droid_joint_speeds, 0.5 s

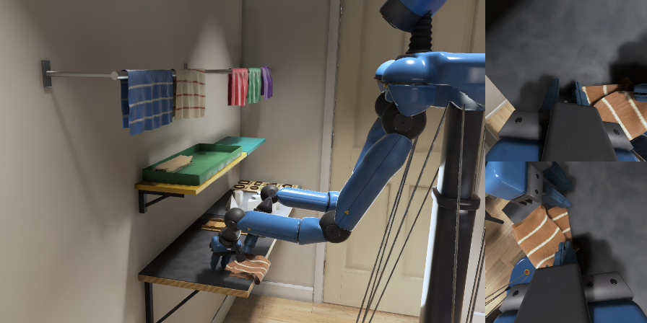R joints -16 11 87 22 -75 -39, 553 3 804, 28 45 -85, 81 -59 -5, 2. L joints -7 20 72 15 -70 -48, 633 95 780, 35 -29 -89, -77 -63 -10, 28. Torso joints 667. Base. Camera 212 1439 1468, 24 -95 -22, -97 -25 2

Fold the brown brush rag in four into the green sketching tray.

[0.00, 0.00, 0.00, 0.00, 0.00, 0.00, 1.00, 0.03, -0.03, 0.05, -0.08, 0.03, 0.21, 0.70, 0.000, 0.000, 0.000, 0.000]
